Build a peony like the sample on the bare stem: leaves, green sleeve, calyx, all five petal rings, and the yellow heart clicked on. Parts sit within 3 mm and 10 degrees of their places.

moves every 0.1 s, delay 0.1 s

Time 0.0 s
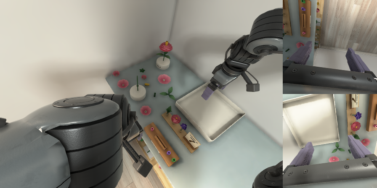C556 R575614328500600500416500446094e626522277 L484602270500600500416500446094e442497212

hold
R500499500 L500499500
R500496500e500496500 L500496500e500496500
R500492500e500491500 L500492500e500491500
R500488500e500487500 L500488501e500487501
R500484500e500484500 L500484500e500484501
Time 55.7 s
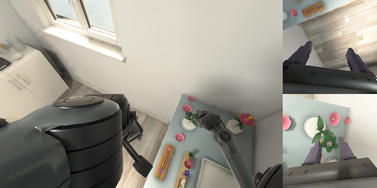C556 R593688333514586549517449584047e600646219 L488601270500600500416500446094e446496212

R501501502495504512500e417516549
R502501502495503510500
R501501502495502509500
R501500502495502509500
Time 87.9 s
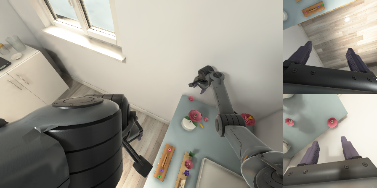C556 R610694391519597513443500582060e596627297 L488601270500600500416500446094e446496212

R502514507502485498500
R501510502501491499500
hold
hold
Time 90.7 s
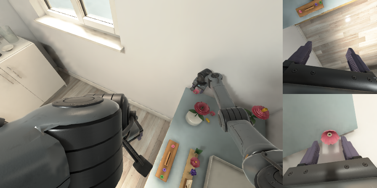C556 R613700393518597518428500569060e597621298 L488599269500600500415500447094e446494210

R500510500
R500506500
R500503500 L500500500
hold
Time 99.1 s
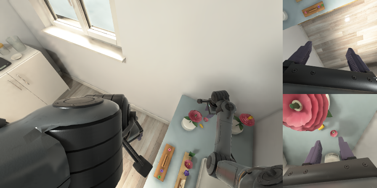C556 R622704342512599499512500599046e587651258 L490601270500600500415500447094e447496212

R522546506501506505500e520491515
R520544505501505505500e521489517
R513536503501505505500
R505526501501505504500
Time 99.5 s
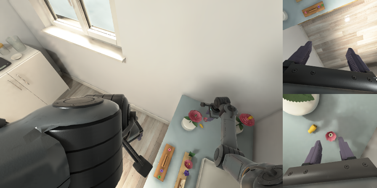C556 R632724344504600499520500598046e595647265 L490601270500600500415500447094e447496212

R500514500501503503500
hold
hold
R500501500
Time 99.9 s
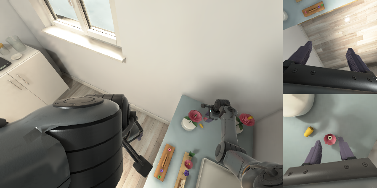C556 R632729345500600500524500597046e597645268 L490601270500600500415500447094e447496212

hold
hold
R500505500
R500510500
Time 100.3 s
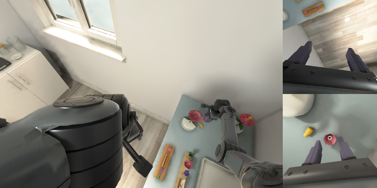C556 R632729345500600500524500597046e597645268 L490601270500600500415500447094e447496212

R500510500
R501508500
R501507500
R500505500
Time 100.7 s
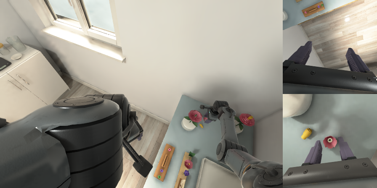C556 R633734345500600500524500597046e598644270 L490601270500600500415500447094e447496212

R499503500
hold
hold
R500500500500500500497
R500500500500500500496
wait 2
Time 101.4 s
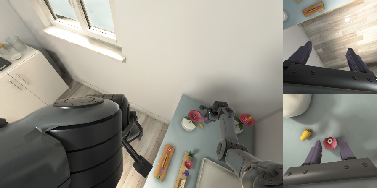C556 R632735345500600500524500597046e599644270 L490601270500600500415500447094e447496212

hold
R500500500500500500497
hold
R500500500500500500497
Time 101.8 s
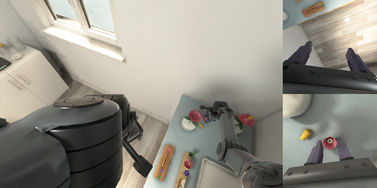C556 R632735345500600500524500597039e599644270 L490601270500600500415500447094e447496212

hold
hold
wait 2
R499489500
R497476500
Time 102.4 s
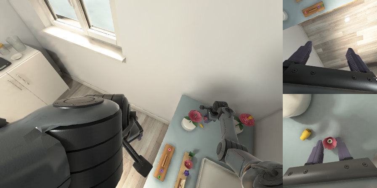C556 R632735345500600500524500597037e599644270 L490601270500600500415500447094e447496212

R491464498
R484455496
R479451494
R477451494
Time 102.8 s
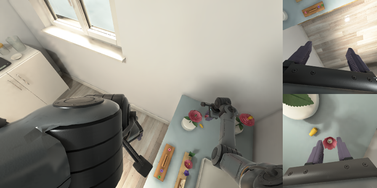C556 R628720344500600500524499597037e592648265 L490601270500600500415500447094e447496212

R476452494
R476452495
R475453494e470501505
R472457494e471499505
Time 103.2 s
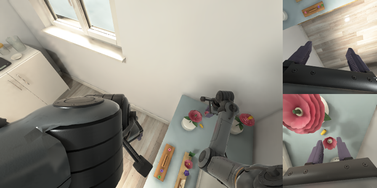C556 R618698341500600501524499597037e578651262 L490601270500600500415500447094e447496212

R465471492e473500497
R459485491e476502489
R464498491e483503486
R476506494e491502488
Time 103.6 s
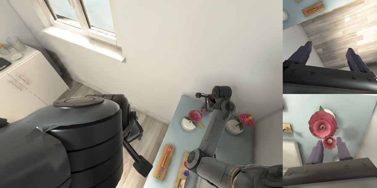C556 R603685338500600501524499597037e566651261 L490601270500600500415500447094e447496212

R488505498e496501494
Re498501499
R500500500
hold
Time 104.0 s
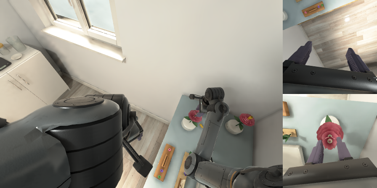C556 R597686337500600500524500597037e564652257 L490601270500600500415500447094e447496212

R500501500
R500502501
R501504501
R501505500
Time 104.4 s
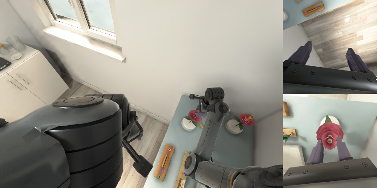C556 R597686337500600500524500597037e564652257 L490600270500600500415500447094e447496212

R500506500
R499507500
R500507500
R500507500
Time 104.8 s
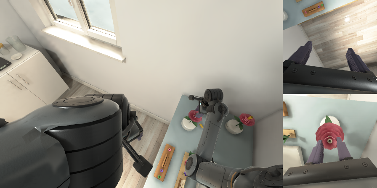C556 R597689337500600500524500597037e565652257 L490600270500600500415500447094e447496212

R500506500500500500510
R500504500
hold
hold
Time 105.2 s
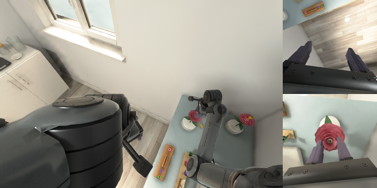C556 R597692337500600500524500597043e566652256 L490600270500600500415500447094e447496212

hold
hold
R502494499500495499500
R506489499500490499495
R511491499500486499500
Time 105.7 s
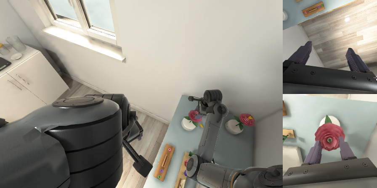C556 R597691336501600500521500598047e565652256 L490600270500600500415500447094e447496212

R516496498500483499500
R519499497500482498500
R520500497500482498495
R520501497500482498495e503498507
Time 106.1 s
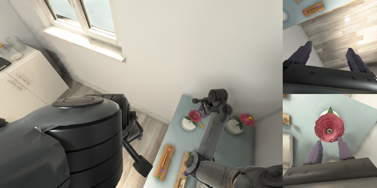C556 R604688336503600501496500600042e566652258 L490600270500600500415500447094e447496212

R519502498500482499496
R518504498500482499500
R518506498500482498500
R517509498500482498500
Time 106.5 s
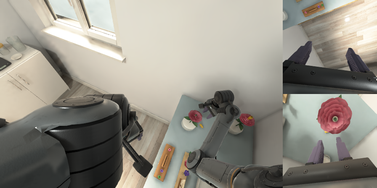C556 R612689334504600502469500595036e568651261 L490601270500600500415500447094e447496212

R516510498501482499500
R515511498501482499500
R514513498501482499500
R513513499501482499500
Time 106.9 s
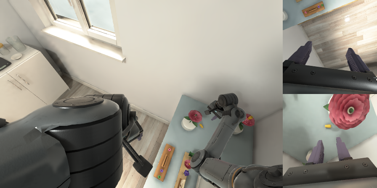C556 R619694334506600504444500583036e572652260 L490601270500600500415500447094e447496212

R512514499501482499500
R511515499501482499500
R511515498501482499500
R509516499501482499500
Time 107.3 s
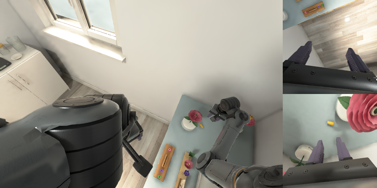C556 R625700333506600507423500564036e578652258 L490601270500600500415500447094e447496212

R508517499501482499500
R507517499502482499500
R506517500502483500500e527497490
R504518500501482500500
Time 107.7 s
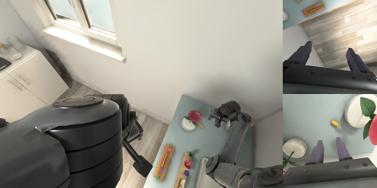C556 R628707333505599510408501540036e587651254 L490601270500600500415500447094e447496212

R503518500501482500500
R501519500502482500500
R501519500502482500500
R500518500502482500500
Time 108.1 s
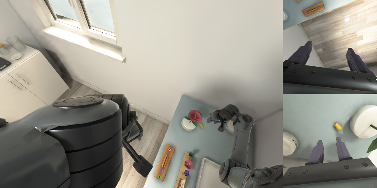C556 R630716333502599513401500513036e599649250 L490601270500600500415500447094e447496212

R499518501502482500500
R499519500501482500500
R500518500501482500500
R500517500502482501500
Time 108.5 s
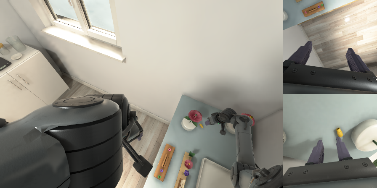C556 R630724333498599515401500485036e607646248 L490601270500600500415500447094e447496212

R499514500502484501500
R499508500501490500500
hold
hold
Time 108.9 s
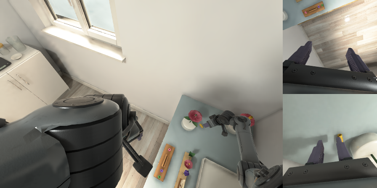C556 R629730333494599516407500463036e612644250 L490601270500600500415500447094e447496212

hold
R504496507
R509493513
R512491518
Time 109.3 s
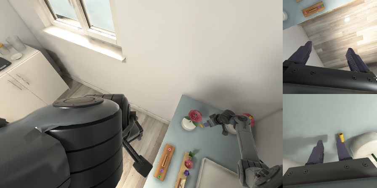C556 R630729335494599516407501463036e612643251 L490601270500600500415500447094e447496212

R511495517
R508503512
R504510506
R501509501
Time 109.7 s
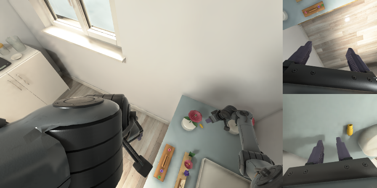C556 R635729341494599516407500463036e614640259 L490601270500600500415500447094e447496212

hold
hold
hold
R495496494
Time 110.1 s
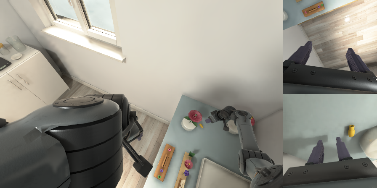C556 R635730341494599516407500463036e614640260 L490601270500600500415500447094e447496212

R491492488
R489493483
R489496484
R492504489
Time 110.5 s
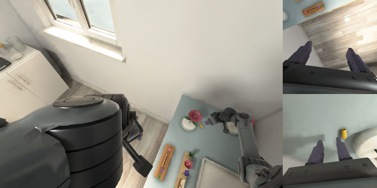C556 R631728335494599516407501463036e613642253 L490601270500600500415500447094e447496212

R496510495500500501500
R499508499
hold
hold
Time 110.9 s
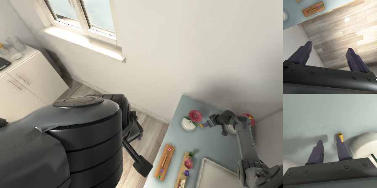C556 R629730333493598516407500463036e612643251 L490601270500600500415500447094e447496212

hold
R504496505
R509492512
R512492516
R511495515
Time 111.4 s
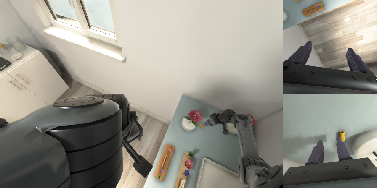C556 R631729336493598516407500463036e613642253 L490601270500600500415500447094e447496212

R507504510
R504510506
R501508501
hold
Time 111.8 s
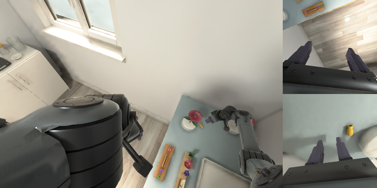C556 R635730341493598516407500463036e615640260 L490601270500600500415500447094e447496212

hold
R494501498
R489502495
R485503493
